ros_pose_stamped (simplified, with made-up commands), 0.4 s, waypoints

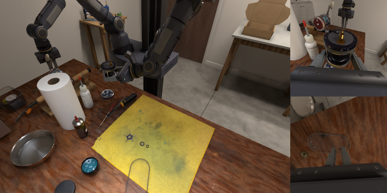R 543 -255 59, 0 0 -100, -97 25 0, 16. L 459 124 126, 30 -89 -34, -95 -32 0, 69. Base. Camera 898 632 594, -60 -41 -69, -56 83 0
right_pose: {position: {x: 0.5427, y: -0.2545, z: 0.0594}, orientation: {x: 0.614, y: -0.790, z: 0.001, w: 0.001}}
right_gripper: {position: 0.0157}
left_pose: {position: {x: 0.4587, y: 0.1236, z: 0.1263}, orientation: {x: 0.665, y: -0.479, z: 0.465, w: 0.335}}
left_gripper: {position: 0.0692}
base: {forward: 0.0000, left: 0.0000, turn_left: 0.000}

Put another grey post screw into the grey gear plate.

right_pose: {position: {x: 0.5399, y: -0.2435, z: 0.0630}, orientation: {x: 0.673, y: -0.740, z: 0.002, w: 0.001}}
left_pose: {position: {x: 0.4587, y: 0.1235, z: 0.1269}, orientation: {x: 0.664, y: -0.478, z: 0.466, w: 0.336}}
left_gripper: {position: 0.0594}
base: {forward: 0.0000, left: 0.0002, turn_left: 0.000}
